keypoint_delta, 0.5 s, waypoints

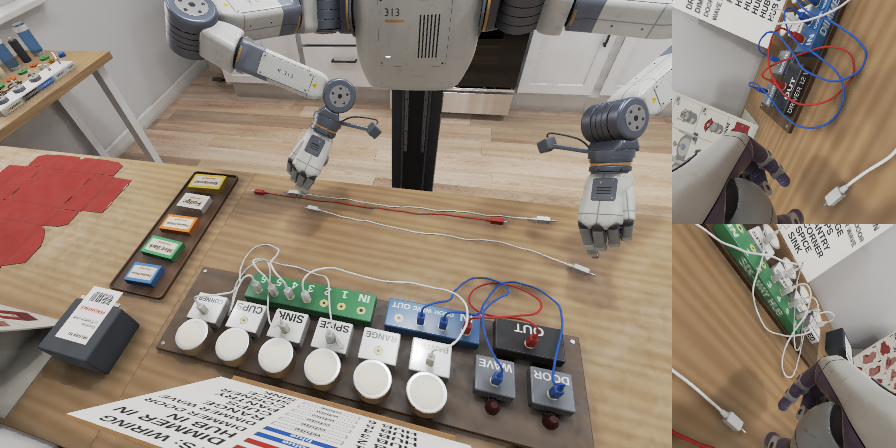R -138 596 642, -36 92 14, -38 0 -92, 13, tips 15 27 124, 15 67 125, 6 43 74, -10 40 66, -21 39 60. L 421 594 415, 32 92 -22, 55 0 83, 14, tips 15 -26 124, 15 -67 125, 6 -44 74, -10 -40 66, -21 -39 60. Base. Camera 1485, -9 75 65, 99 12 0

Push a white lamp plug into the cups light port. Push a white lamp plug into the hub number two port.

R533561486443460529440461521t500499501i500500500m500500500r500500500l501500499 L472562520550462463549462464t500501500i500500500m500500500r500500500l500500500 B500500500
